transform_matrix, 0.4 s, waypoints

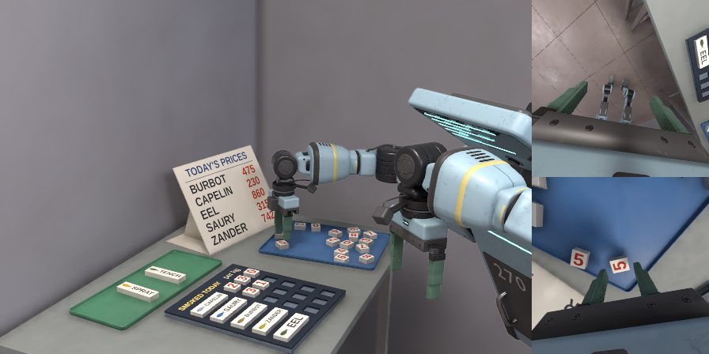R 385 -688 50, 1 0 -100, -9 100 0, 46. L 428 62 249, 0 0 -100, 0 -100 0, 110. Base. Camera 1025 956 741, -32 -90 -28, -94 33 0
right matrix: -0.996 -0.085 0.008 0.385 -0.085 0.996 0.000 -0.688 -0.008 0.000 -1.000 0.050; gripper: 0.046
left matrix: 1.000 0.001 0.000 0.428 0.001 -1.000 0.000 0.062 0.000 0.000 -1.000 0.249; gripper: 0.110
base: 0.000 0.000 0.000

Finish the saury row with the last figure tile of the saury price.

right matrix: -0.995 -0.098 0.006 0.387 -0.098 0.995 -0.009 -0.689 -0.005 -0.010 -1.000 0.025
